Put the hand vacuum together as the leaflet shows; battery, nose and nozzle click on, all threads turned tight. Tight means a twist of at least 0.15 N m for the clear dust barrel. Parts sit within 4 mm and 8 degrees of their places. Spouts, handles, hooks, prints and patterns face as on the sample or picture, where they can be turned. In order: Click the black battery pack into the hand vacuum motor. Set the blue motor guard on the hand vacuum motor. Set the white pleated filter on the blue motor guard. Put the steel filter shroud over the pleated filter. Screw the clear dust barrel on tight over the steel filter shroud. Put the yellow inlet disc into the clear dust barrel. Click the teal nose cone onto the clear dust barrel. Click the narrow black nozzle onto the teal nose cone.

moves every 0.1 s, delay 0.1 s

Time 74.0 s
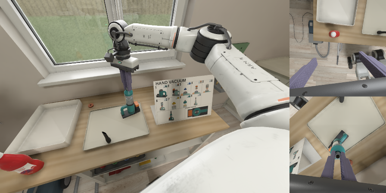C543 R477582354500600500414500551016e548520329 L387551260500600500588500548128e391487184 E472543

hold
hold
hold
R500492500
R500485499
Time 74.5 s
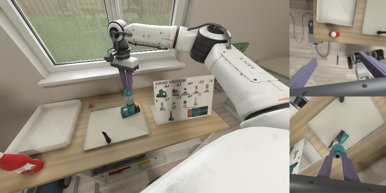C543 R477582354500600500414500551026e548519329 L387551260500600500588500548128e391487184 E472543

R496488493500496500500
R492496486500491500500
R488503476499483500500
R485507469499475500500e493499499
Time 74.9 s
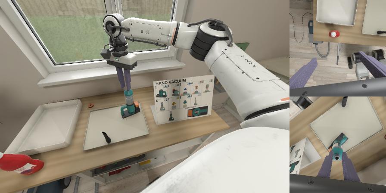C543 R475578349500600500410500543026e547517328 L387551260500600500588500548128e391487184 E472543

R483510467500469500500
R483511468500466500500
R484512469500465500500
R485512471500465500500
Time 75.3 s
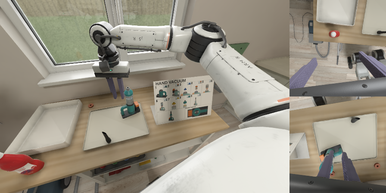C543 R468582335501600500400501496026e543518328 L387551260500600500588500548128e391487184 E472543

R486512473499465500500
R486514474499465500500
R486515474500465500500
R486516473500465500500
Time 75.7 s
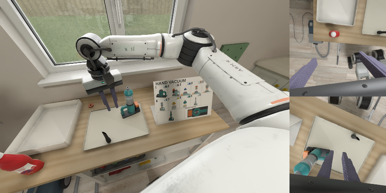C543 R462587325501600500413501451026e537521327 L387551260500600500588500548128e390487184 E472543

R486518473499465501500
R486521473499466501500
R487523474500469500500
R488524476500473500500
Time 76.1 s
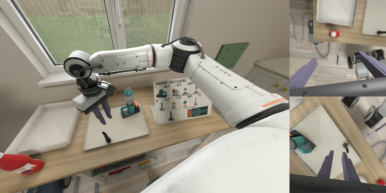C543 R456596311500600500455500411026e530526326 L387551260500600500588500548128e390487184 E472543

R491520482500481500500
R494514488500489500500
R497507494500495501500
hold
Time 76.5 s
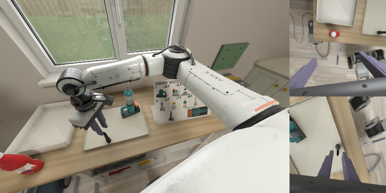C543 R452604304500600500479500402026e524531324 L387551260500600500588500548128e391487184 E472543

hold
hold
R499507501500501500500
R498515502500502499500
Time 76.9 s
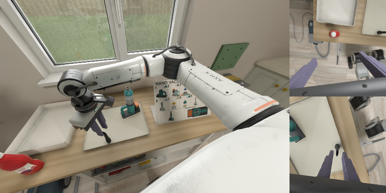C543 R452604304500600500479500402026e524531324 L387551260500600500588500548128e391487184 E472543

R498521501
R499523500
R500523500
R500522501
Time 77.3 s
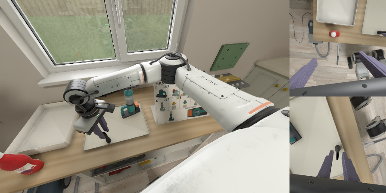C543 R451614304501600500478500403026e523535323 L387551260500600500588500548128e390487184 E472543

R500519500
R500514500
R501508500
hold
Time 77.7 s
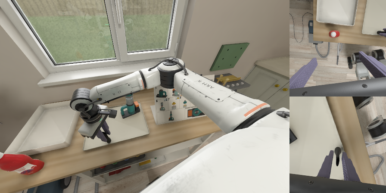C543 R452621304501600500478500402026e522540323 L387551260500600500588500548128e391487184 E472543

hold
R500499500500500501474
hold
R499500500500500500500
hold
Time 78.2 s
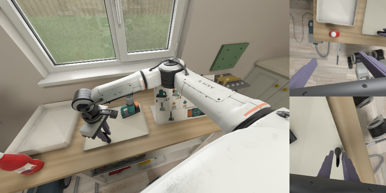C543 R452621304500600500478500403017e523540323 L387551260500600500588500548128e390487184 E472543

hold
hold
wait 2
R500492500
R501483501500499500500
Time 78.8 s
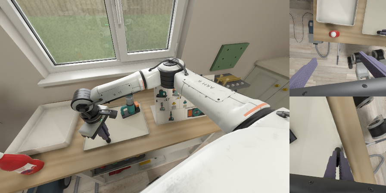C543 R451621304500600500478500403008e523540323 L387551260500600500588500548128e390487184 E472543

R503471504500496500500
R505463508500494500500
R506457513500492499500
R509456517499489499500
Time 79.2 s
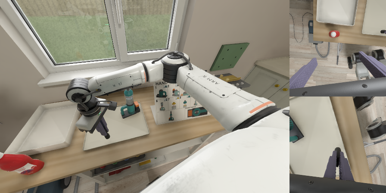C543 R453610306500600500483500401008e525534324 L387551260500600500588500548128e391487184 E472543

R511458520499488500500
R512460523500488500500
R512462524501487499500
R512463525500487499500
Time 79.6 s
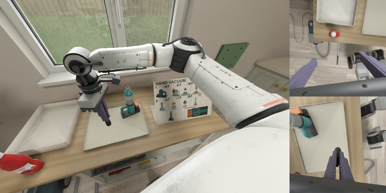C543 R457591315500600500500500400008e531525326 L387551260500600500588500548128e390487184 E472543

R514465526500487500500
R515466528500487500500
R516468530500487499500
R516470532500487499500
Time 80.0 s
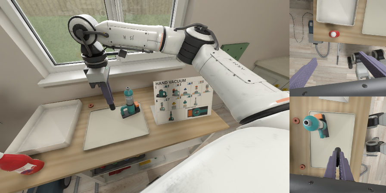C543 R463575326500600500520500402008e537519327 L387551260500600500588500548128e390487184 E472543

R518474535501488500500
R520478537501489500500
R520487537500490500500
R518496534500492500500
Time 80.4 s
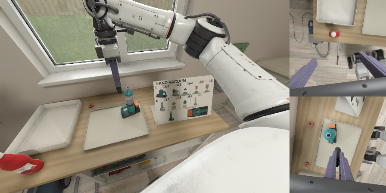C543 R470564339500600500536500407008e542515327 L387551260500600500588500548128e390487184 E472543

R513503525501495500500
R508506516501497499500
R504504508
hold
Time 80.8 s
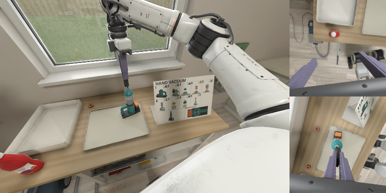C543 R477563353500600500546500411008e544516327 L387551260500600500588500548128e390487184 E472543

hold
hold
R500506500500500501500
R500511500
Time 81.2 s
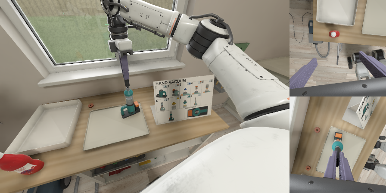C543 R477564353501600500546500411008e544516327 L387551260500600500588500548128e390487184 E472543

R500514500499501501500
R500515500
R500515500
R500517500
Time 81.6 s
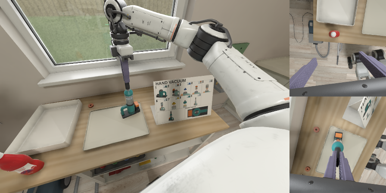C543 R477569354499600500545500411008e546519328 L387551260500600500588500548128e390487185 E472543

R499517500
R499520500e502505501
R499518500
hold
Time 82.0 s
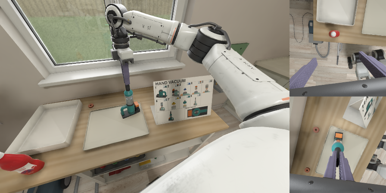C543 R477571354499600500545500411008e546520329 L387551260500600500588500548128e390487185 E472543

hold
R500512500
R500506500
R500502500
R499500500500499500513
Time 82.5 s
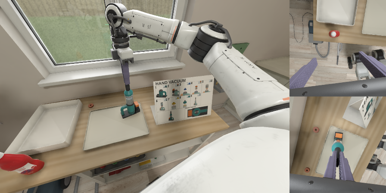C543 R477571354499600500545500411008e546519329 L387551260500600500588500548128e390487185 E472543

R499499500
hold
hold
hold
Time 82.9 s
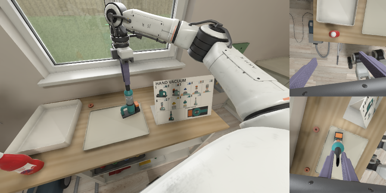C543 R477571354500600500546500411021e546519328 L387551260500600500588500548128e391487184 E472543

hold
R500492500500500500539
R501482500
R500471499
R500466499e494480493
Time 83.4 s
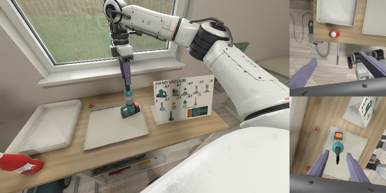C543 R477567354499600500546500411060e546517328 L387551260500600500588500548128e391487184 E472543

R501467495e497476492
R503472488e504476492
R507478476e513478493
R511483464e521480493
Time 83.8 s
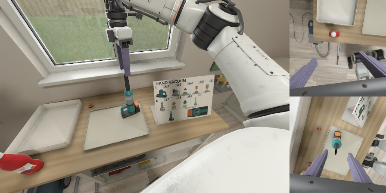C543 R478553351499600500546500411060e545507325 L387551260500600500588500548128e391487184 E472543

R512490459e523482493
R511497461e521489496
R508503470e514496499
R505505481
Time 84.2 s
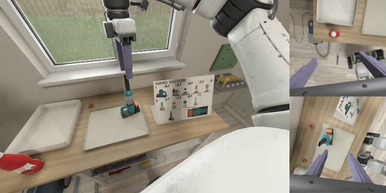C543 R482548337499600501546501411060e554500322 L387551260500600500588500548128e391487185 E472543

R502504491
R500502497
hold
hold
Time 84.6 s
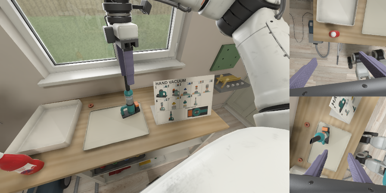C543 R484550329499600500546500411060e557500322 L387551260500600500588500548128e390487184 E472543

hold
hold
hold
hold
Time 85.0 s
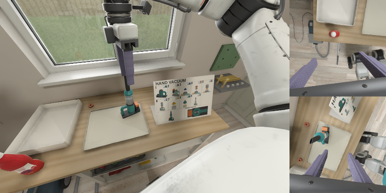C543 R484550329499600500546500411060e557500322 L387551260500600500588500548128e390487184 E472543

hold
hold
hold
hold
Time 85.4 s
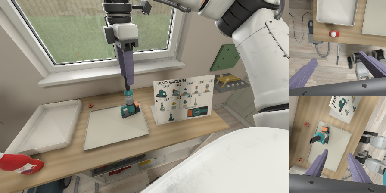C543 R484550329499600500546500411060e557500322 L387551260500600500588500548128e390487184 E472543

done
